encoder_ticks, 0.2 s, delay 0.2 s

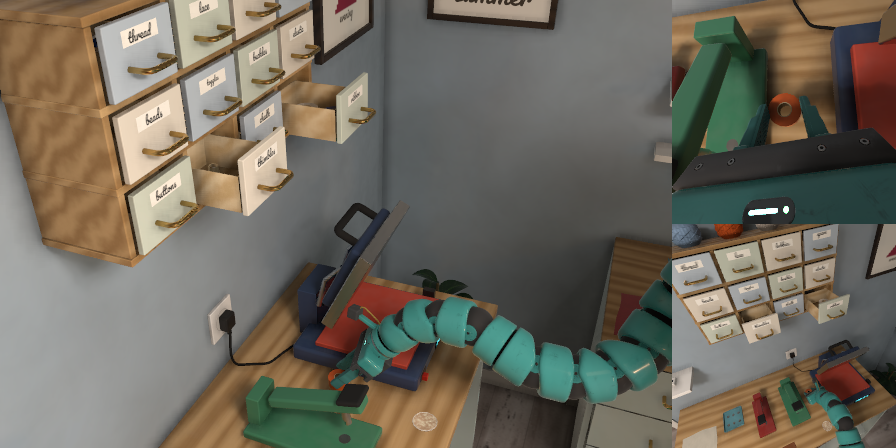R joints 15 6 -27 22 -38 -23 -23, 753 -57 941, 66 11 -75, 17 -99 0, 43. Torso joints 807. Camera 327 919 1944, 34 -79 -51, -92 -39 -2
2216,2120,1738,2297,1616,1788,1787,43,807

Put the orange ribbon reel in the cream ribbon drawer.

2218,2120,1739,2295,1619,1789,1788,34,849
